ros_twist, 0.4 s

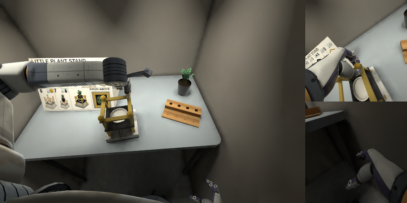R 259 -201 672, 50 50 -70, 70 -71 0, 96, tips 15 -12 123, 21 106 124, 4 106 125, -13 107 122, -28 104 102. L 519 210 1010, 0 0 -100, -93 -37 0, 16, tips 15 -32 124, 24 -63 125, 6 -62 125, -10 -41 58, -20 -37 58. Base. Camera 127 15 1429, 65 13 -75, 19 -98 0

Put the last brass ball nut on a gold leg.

right_twist: {linear: {x: 0.000, y: 0.000, z: 0.000}, angular: {x: 0.00, y: 0.00, z: 0.00}}
right_gripper: {position: 0.096}
right_thumb: {thumb_x: 0.000, thumb_y: 0.000, thumb_z: 0.000}
right_index: {index_x: 0.000, index_y: 0.000, index_z: 0.000}
right_middle: {middle_x: 0.000, middle_y: 0.000, middle_z: 0.000}
right_ring: {ring_x: 0.000, ring_y: 0.000, ring_z: 0.000}
right_little: {little_x: 0.000, little_y: 0.000, little_z: 0.000}
left_twist: {linear: {x: 0.000, y: 0.001, z: -0.008}, angular: {x: 0.00, y: 0.01, z: -0.64}}
left_gripper: {position: 0.000}
left_thumb: {thumb_x: 0.000, thumb_y: 0.000, thumb_z: 0.000}
left_index: {index_x: 0.000, index_y: 0.000, index_z: 0.000}
left_middle: {middle_x: 0.000, middle_y: 0.000, middle_z: 0.000}
left_ring: {ring_x: 0.000, ring_y: 0.000, ring_z: 0.000}
left_little: {little_x: 0.000, little_y: 0.000, little_z: 0.000}
cmd_vel: {linear: {x: 0.000, y: 0.000}, angular: {z: 0.000}}
